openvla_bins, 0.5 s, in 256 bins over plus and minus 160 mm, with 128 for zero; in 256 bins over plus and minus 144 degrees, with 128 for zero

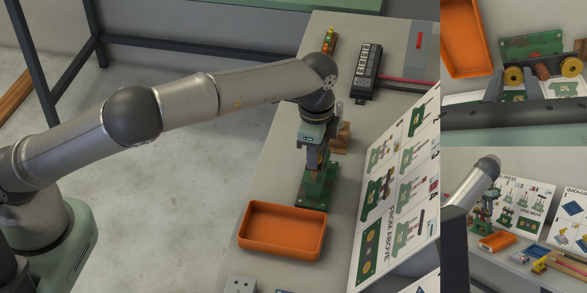R 196 23 1376, 8 71 70, 35 -68 65, 29. Base. Camera 1132, -8 -71 -70

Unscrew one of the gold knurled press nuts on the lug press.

128 128 128 128 127 127 102 128 128 128
